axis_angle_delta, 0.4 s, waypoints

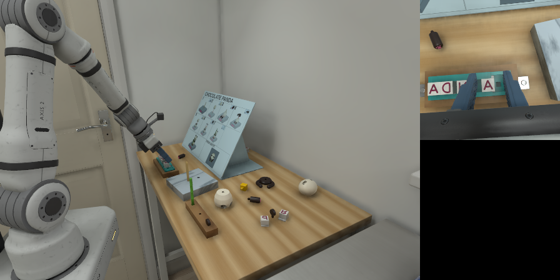R 334 370 62, 52 16 -84, 31 -95 0, 36. Camera 408 -517 430, 11 94 -33, 99 -13 -5

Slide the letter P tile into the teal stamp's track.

position: 10.7 -9.2 5.5; rotation: -0.60 -0.08 -0.79 5.5
